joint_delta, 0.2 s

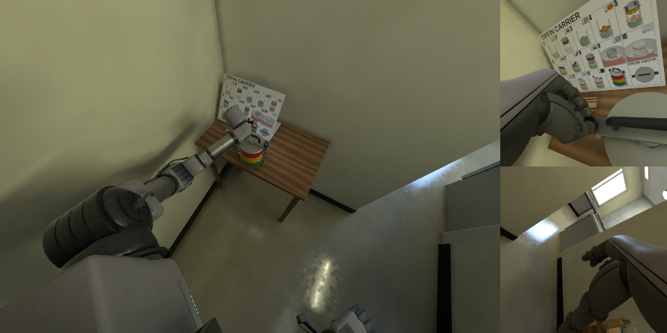R joints -29 13 132 160 54 -170, 363 -267 156, 25 -40 -88, 96 2 27, 96, tips 15 -12 123, 26 105 124, 5 106 125, -16 106 122, -40 102 103. L joints 13 35 87 3 -81 59, 496 588 211, 0 0 -100, -48 -88 0, 6, tips 16 -35 125, 21 -58 125, 5 -55 124, -11 -40 66, -27 -37 60. Torso joints 587. Base. Head 55 60. Camera 198 55 883, 28 41 -87, 82 -57 0

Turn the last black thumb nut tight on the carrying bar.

R499500502499501500500t500500500 L407612548734673258501t499499500i500501500m500495503r500500500l500500500 B500500500
